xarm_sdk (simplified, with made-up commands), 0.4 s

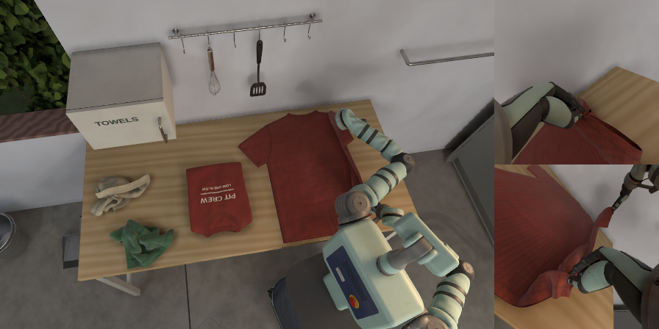R 244 248 897, 0 0 -100, 23 97 0, 0, tips 14 37 103, 17 48 105, 3 44 103. L 336 662 982, 26 -6 -96, -27 -96 -1, 0, tips 10 -42 100, 18 -46 104, 3 -49 105. Base. Camera -452 -32 2335, 18 43 -89, 92 -38 0
right.set_servo_cartesian([243.7, 248.0, 897.3, -179.8, 0.1, 166.6])
right.set_gripper_position(0)
right.move_thumb(13.8, 37.1, 102.8)
right.move_index(17.5, 48.2, 105.1)
right.move_middle(2.9, 44.5, 103.4)
left.set_servo_cartesian([336.4, 662.4, 981.9, -179.2, -15.6, -15.7])
left.set_gripper_position(0)
left.move_thumb(10.4, -42.3, 100.2)
left.move_index(17.6, -46.0, 104.4)
left.move_middle(2.8, -49.0, 105.0)
base.move(0.0, 0.0, 0.0)

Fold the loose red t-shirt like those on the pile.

right.set_servo_cartesian([223.1, 252.4, 895.4, -179.8, 0.0, 166.6])
right.move_thumb(17.3, 65.8, 85.2)
right.move_index(16.3, 24.5, 92.9)
right.move_middle(3.8, 37.3, 99.3)
left.set_servo_cartesian([292.9, 672.5, 975.8, -180.3, -17.7, -11.4])
left.move_thumb(17.1, -64.8, 85.9)
left.move_index(16.6, -26.5, 93.5)
left.move_middle(3.9, -37.3, 99.2)
base.move(0.0, 0.1, 0.0)
